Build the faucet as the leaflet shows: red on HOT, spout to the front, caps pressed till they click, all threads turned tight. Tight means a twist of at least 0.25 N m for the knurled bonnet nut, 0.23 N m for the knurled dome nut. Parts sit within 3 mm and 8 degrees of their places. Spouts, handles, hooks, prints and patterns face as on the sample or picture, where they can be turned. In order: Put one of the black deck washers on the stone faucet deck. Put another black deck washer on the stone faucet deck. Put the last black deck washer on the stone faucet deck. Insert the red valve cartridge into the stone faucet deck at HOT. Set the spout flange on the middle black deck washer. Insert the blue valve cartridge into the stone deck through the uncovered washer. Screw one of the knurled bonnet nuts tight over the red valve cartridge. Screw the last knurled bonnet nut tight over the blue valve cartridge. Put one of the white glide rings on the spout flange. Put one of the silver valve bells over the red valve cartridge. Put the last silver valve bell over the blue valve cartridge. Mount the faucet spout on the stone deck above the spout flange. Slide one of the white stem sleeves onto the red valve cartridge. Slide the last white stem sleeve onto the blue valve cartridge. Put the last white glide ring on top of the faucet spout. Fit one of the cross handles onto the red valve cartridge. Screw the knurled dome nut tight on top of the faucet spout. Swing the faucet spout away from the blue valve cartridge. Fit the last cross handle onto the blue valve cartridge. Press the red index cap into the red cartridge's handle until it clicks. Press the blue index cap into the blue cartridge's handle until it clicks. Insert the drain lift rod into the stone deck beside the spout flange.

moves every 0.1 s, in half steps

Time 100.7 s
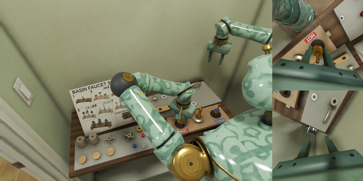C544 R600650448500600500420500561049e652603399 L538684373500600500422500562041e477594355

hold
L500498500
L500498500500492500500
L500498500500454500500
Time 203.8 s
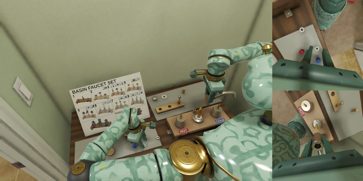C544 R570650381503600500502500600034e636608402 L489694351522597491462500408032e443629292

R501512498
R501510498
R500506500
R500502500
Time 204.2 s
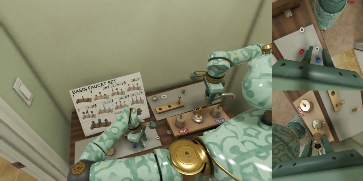C544 R570653381502600500503500600034e637610402 L489694351522597491462500408032e443629292

hold
hold
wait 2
R489504498
R477512499
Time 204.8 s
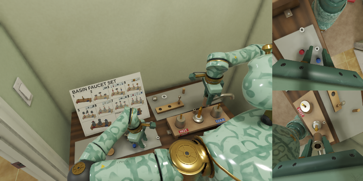C544 R569654381502600500503500600034e635610402 L489694351522597491462500408032e443629292

R473520498
R474526499
R486526498
R497520497
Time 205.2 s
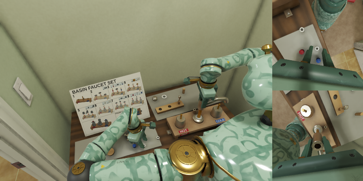C544 R564659381502600500503500600034e631613402 L489695351522597491462500408032e443629292

R503514497
R504510498
R503508500
R500508500
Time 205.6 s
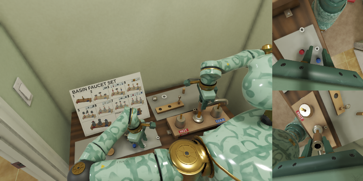C544 R565662381502600500503500600034e631615403 L489694351522597491462500408032e443629292

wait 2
R501500498
hold
R501502498
R500512497
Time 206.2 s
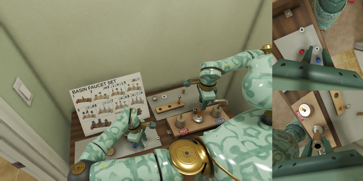C544 R565663381502600500503499600034e631616403 L489694351522597491462500408032e443629292

R500526497
R500540497
R501550498498500499500
R501552498
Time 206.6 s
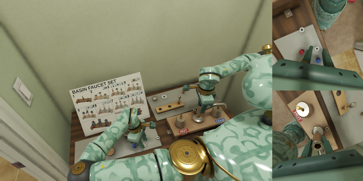C544 R565670381503600501503499600034e631620403 L489694351522597491462500408032e443629292

R500544497
R500532497
R501520498
hold
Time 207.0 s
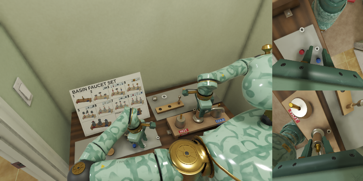C544 R565678381503600500503500600034e631625404 L489694351522597491462500408032e443629292

hold
hold
L500508500
L501516498
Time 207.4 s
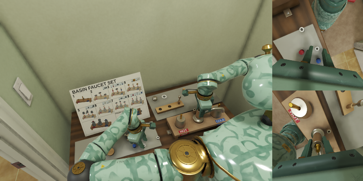C544 R565678381503600500503500600034e631625404 L489695351522597491462500408032e443629292

L501524498
L501528498
L500522500
L500514500
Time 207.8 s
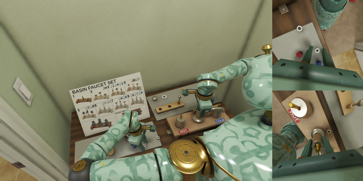C544 R565678381503600500503500600034e631625404 L489701351522597491462500408032e443630294

hold
hold
hold
R500504497500500500511 L501500498500500500478
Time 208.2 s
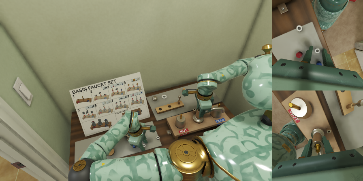C544 R565678381503600500503500600035e631625404 L489701351522597491462500408032e443630294

hold
R500502500
hold
hold
L500498500500500500495
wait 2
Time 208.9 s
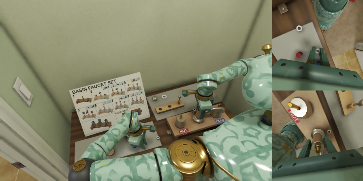C544 R565679381503600500503500600045e631625404 L489701351522597491462500408015e443630294

hold
R501486498e500500500 L500492500
R501470498 L501486498
R501446498 L501482498
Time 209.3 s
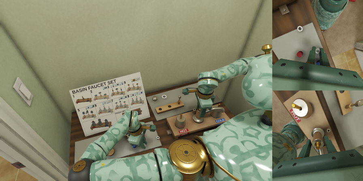C544 R565675381503600500503500600045e631624404 L489700351522597491462500408015e443630293

R502424504 L503480500
R508418515500504500500 L511480509
R518422529500510500500 L523476520
R529436549500518500500 L541464535
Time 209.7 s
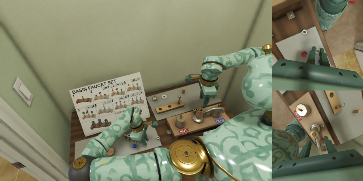C544 R566659384502600500506500600045e634613402 L491696353522597491462500408015e443629296

R539450568500524500500 L557450547
R545456579500526500500 L569442552e506478587
R548460582500528500487 L575438551
R550460583502528501500 L578436547501500498500
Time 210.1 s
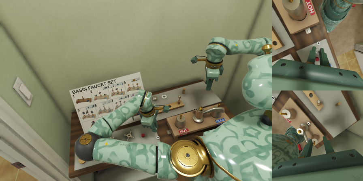C544 R577648402502600499528501596032e645607401 L507682365522597490461499408015e445625315

R548460584502528501500 L581436541
R547460583503528500500 L585436534
R547460583501528498500 L584438528
R548460582501528498500 L584440522
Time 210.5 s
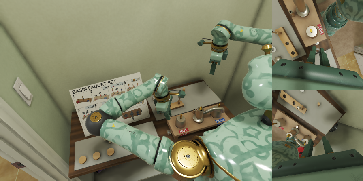C544 R587639421501600499547501588032e652601399 L525668372522597491462500408015e452619334

R548460582503528500500 L579444519
R544462578503528500500 L562458511
R540466569503524500500 L539474507
R529474552503518500500 L517490502
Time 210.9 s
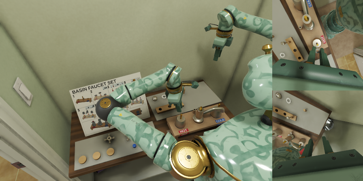C544 R596632437500600499563501578032e652596397 L536661375522597491462500408015e460614346

R518484534501512498500 L506502500
R507500517501506498500 L501512498
R502514504 L498516499
R501520498 L498512499
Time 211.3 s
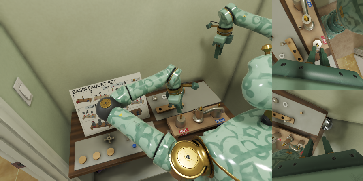C544 R597632440500600500566500575032e651596397 L536663375522597491462500408015e460615347

R500518497 L498508499
R498510499
R500504500 L501502498
hold
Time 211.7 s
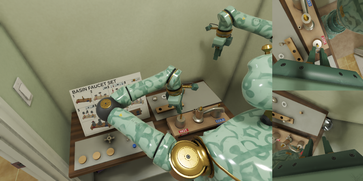C544 R597635440500600500566500575032e652598397 L536664375522597491462500408015e460616347

hold
hold
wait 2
L507506495
L515512492
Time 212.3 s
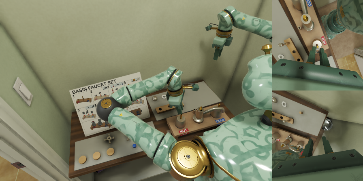C544 R597635440500600500566500575032e652598397 L537665374522597491461500408015e460616347

L515514492
L510514495
L503514497
L498512499
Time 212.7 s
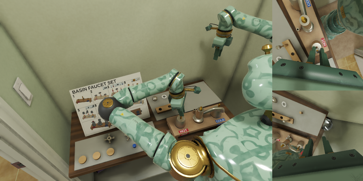C544 R597635440500600500566500575032e652598397 L539668373522597491462500408015e461618348

L498510499
L501508498
hold
hold
hold
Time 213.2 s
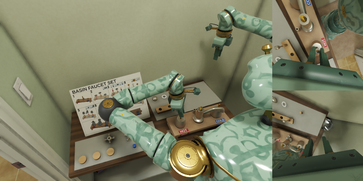C544 R597635440500600500566500575032e652598397 L539670373522597491462500408015e461619348

L500510500
L500522500
L498530499
L498532499
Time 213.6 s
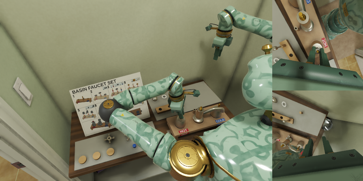C544 R597635440500600500566500575032e652598397 L539674374522597491461500408015e461621348

L501526498
L501516498
hold
hold
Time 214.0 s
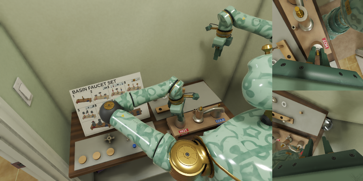C544 R597635440500600500566500575032e652598397 L539678373522597491462500408015e461624349

hold
L500500500500500500511
hold
hold
hold
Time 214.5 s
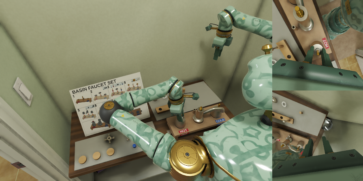C544 R597635440500600500566500575032e652598397 L539678374522597491461500408026e461624349

L501492498
L501478498
L495460496
L487444494500504500500
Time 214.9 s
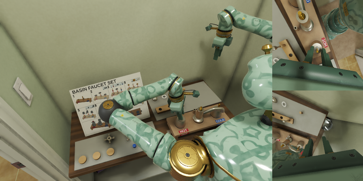C544 R597635440500600500566500575032e652598397 L538672373522597491461500408026e460621348

R500498497 L468446485500508503500
L442462476502514504500
L426486470503522505507
L420512467503526505500
